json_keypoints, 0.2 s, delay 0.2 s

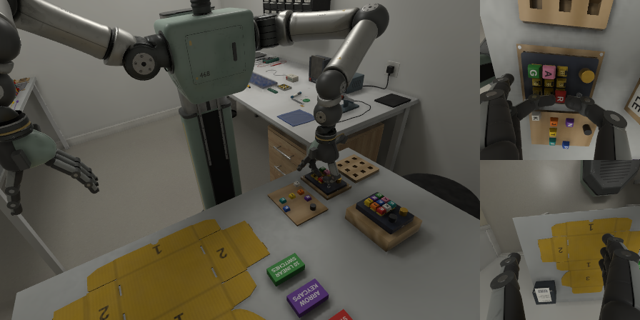R 420 -525 262, 0 0 -100, 0 100 0, 126, tips 0 -75 145, 23 74 147, 0 74 147, -23 74 147. L 486 162 33, 1 -1 -100, 100 2 1, 13, tips 0 16 129, 23 -79 145, 0 -14 131, -23 -87 142. Base. Camera 998 -339 603, -76 33 -56, 46 88 -10
{"right": {"points": [420.4, -525.3, 382.5, 420.4, -598.2, 262.4, 420.3, -452.1, 262.5], "thumb": [0.0, -75.3, 145.1], "index": [23.0, 73.6, 146.7], "middle": [0.0, 73.6, 146.7], "ring": [-23.0, 73.6, 146.7]}, "left": {"points": [484.6, 162.5, 152.9, 501.9, 162.0, 33.0, 469.4, 161.4, 32.7], "thumb": [0.0, 16.4, 129.5], "index": [23.0, -78.5, 144.7], "middle": [0.0, -13.9, 131.1], "ring": [-23.0, -86.6, 141.5]}, "base": [0.0, 0.0, 0.000]}

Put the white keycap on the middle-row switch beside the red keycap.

{"right": {"points": [420.2, -525.2, 382.5, 420.3, -598.2, 262.5, 420.2, -452.1, 262.5]}, "left": {"points": [477.0, 149.7, 168.4, 494.9, 149.5, 48.5, 460.9, 148.6, 48.2], "thumb": [0.0, 17.0, 129.4], "index": [23.0, -100.9, 130.5], "middle": [0.0, -14.4, 131.1], "ring": [-23.0, -100.1, 131.0]}}
